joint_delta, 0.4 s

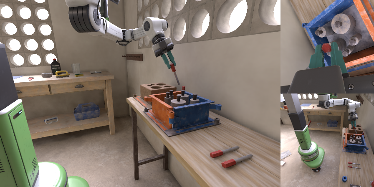R joints -56 83 89 129 -78 -64 41, 697 -140 280, 25 -46 -85, -85 31 -42, 17. Torso joints 496. Base. Camera 304 -742 335, 34 90 -27, 93 -36 -3

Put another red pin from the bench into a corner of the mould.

R274461522524284460546483 T499 B500500500
